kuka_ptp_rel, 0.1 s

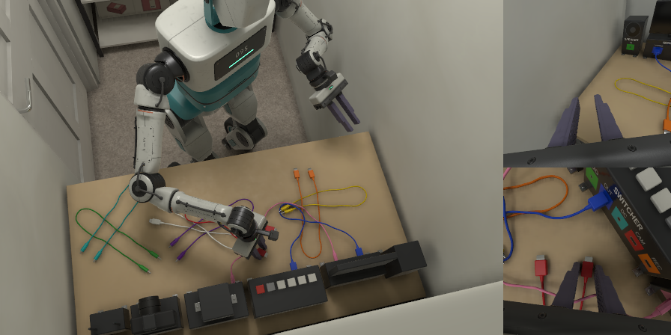R joints 48 43 -41 88 57 -86 8, 575 -297 835, 29 10 -95, 33 -94 0, 27. L joints 17 35 -36 142 -6 -92 51, 487 203 949, 86 7 -50, 8 -100 1, 28. Torso joints 341. Base. Camera 708 -566 2255, -24 29 -93, 68 73 5

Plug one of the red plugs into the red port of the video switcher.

R: GRIP(0.3)
L: GRIP(28.4)
